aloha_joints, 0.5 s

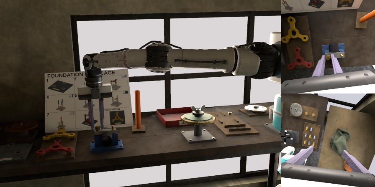R joints 6 122 6 95 124 -98 7, 347 -480 324, 0 0 -100, 0 -100 0, 128. L joints 106 76 -119 41 103 -85 144, 373 728 94, 0 0 -100, 1 -100 0, 25. Torso joints 337. Base. Camera -718 797 471, 95 -22 -22, -23 -97 -3
[1.849, 1.319, -2.073, 0.716, 1.793, -1.475, 2.516, 0.20, 0.106, 2.135, 0.097, 1.662, 2.156, -1.709, 0.131, 1.00, 0.337, 0.000, 0.000, 0.000]

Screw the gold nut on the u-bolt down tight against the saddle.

[1.849, 1.324, -2.067, 0.727, 1.783, -1.473, 2.629, 0.00, 0.106, 2.136, 0.097, 1.662, 2.156, -1.709, 0.131, 1.00, 0.337, 0.000, 0.000, 0.000]
